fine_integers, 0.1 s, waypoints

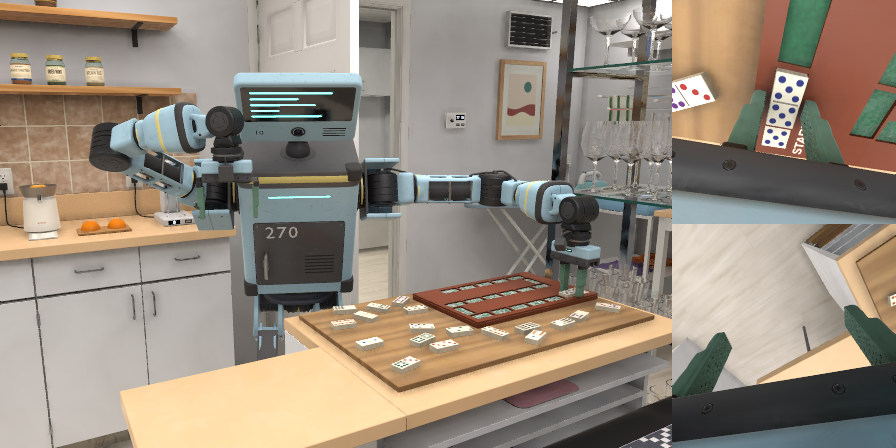R 396 -172 263, 0 0 -100, 0 100 0, 110. L 385 687 41, -1 -1 -100, -92 -38 1, 36. Base. Camera 1668 -57 470, -98 10 -18, 11 99 -1
39626,-17249,26279,-2,31410,9,11000,38524,68669,4056,26051,-17361,-89,3580,0,0,0

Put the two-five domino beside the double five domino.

39626,-17250,26278,-1,31411,10,11000,38524,68669,4656,26000,-17449,-81,3580,-5,17,3
